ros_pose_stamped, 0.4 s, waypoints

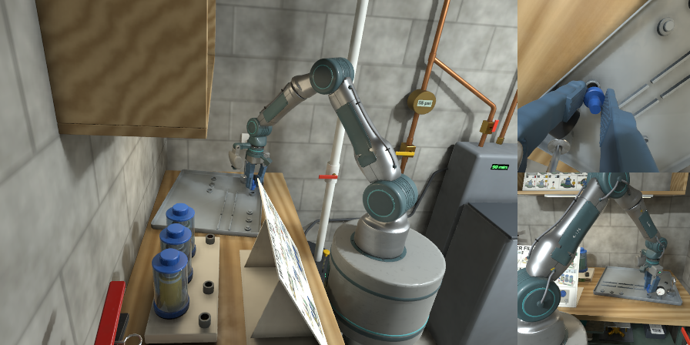R 566 -172 56, 6 8 -99, 57 82 10, 26. Base. Camera 51 1014 720, 34 -84 -42, -91 -40 7
pose: {position: {x: 0.5657, y: -0.1723, z: 0.0557}, orientation: {x: 0.297, y: 0.953, z: 0.048, w: 0.016}}
gripper: {position: 0.0258}
base: {forward: 0.0000, left: 0.0000, turn_left: 0.000}

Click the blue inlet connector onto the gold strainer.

pose: {position: {x: 0.5379, y: -0.0374, z: 0.1280}, orientation: {x: 0.256, y: 0.966, z: 0.045, w: -0.002}}
gripper: {position: 0.0187}
base: {forward: -0.0001, left: -0.0001, turn_left: 0.000}
